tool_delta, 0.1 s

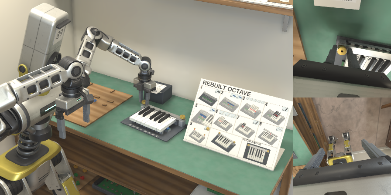R -221 692 1132, 0 100 0, -51 0 -86, 110. L 8 968 1844, 0 100 0, 78 0 -63, 31. Base. Camera 1033, 1 46 89, 100 -2 0

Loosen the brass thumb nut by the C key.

L500500500500500557500 B500500500
